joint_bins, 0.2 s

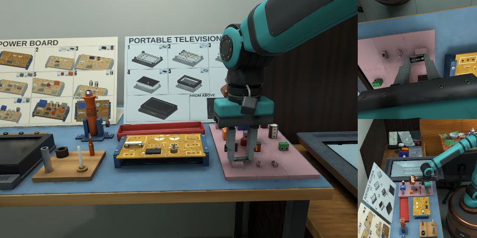R joints -11 -6 120 0 66 13, 557 101 20, 0 0 -100, 3 100 0, 31. Camera 59 294 283, 94 -12 -33, -13 -99 -2

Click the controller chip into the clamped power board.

125 127 120 128 137 131 43
